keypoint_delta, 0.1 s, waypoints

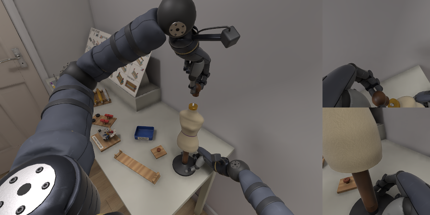R 109 612 418, -75 66 4, -2 -9 100, 67, tips 16 5 124, 24 87 125, 6 87 125, -10 40 66, -21 39 59. L 104 236 415, 0 100 0, -61 0 -80, 21, tips 15 -30 124, 24 -66 125, 7 -65 125, -10 -43 56, -22 -42 51. Base. Head 45 37. Camera 1438, 0 60 80, 100 0 0

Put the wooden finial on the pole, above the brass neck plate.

R500508500501501504502503495t490504500i500500500m498500501r500500500l500500500 L500502504508500511492500489t500488497i499505499m499506498r500500500l501501501 B500500500 E499500
